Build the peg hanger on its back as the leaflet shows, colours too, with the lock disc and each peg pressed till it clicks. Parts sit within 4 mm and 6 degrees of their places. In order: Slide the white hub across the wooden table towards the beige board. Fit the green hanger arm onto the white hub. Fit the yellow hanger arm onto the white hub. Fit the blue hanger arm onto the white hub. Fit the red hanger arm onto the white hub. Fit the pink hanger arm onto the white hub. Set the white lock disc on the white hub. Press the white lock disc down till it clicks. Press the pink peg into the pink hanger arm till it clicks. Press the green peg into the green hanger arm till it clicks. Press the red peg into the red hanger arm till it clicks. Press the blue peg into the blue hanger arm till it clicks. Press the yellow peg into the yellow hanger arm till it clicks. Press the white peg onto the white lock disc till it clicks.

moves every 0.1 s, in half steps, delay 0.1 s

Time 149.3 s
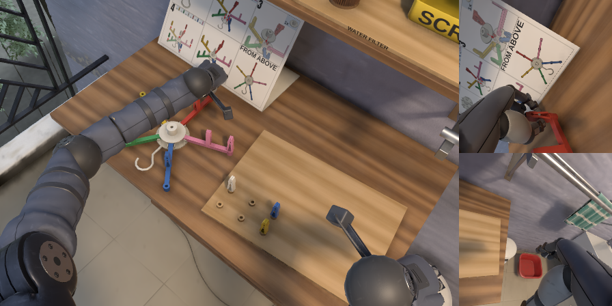C556 R570669299500600500591500540096t515488623i521606624m504606625r487607622l472604602e564642213 L494728453471590533436508423000t520457623i521430627m505464571r490460566l479461560e431686368

hold
L498526499
hold
hold
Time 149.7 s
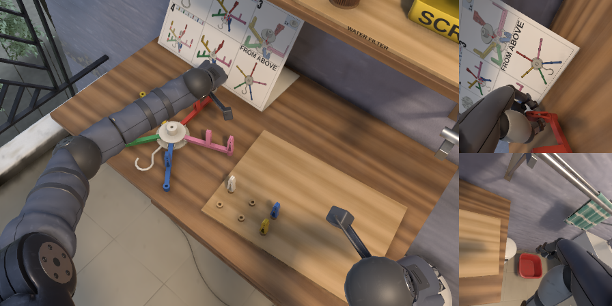C556 R570669299500600500591500540096t515488623i521606624m504606625r487607622l472604602e564642213 L494728453471590533436508423000t520457623i522430627m505464572r490460566l479461560e431686368

L496528499
L496532499
L496534499
L496536499
hold
Lt501498500
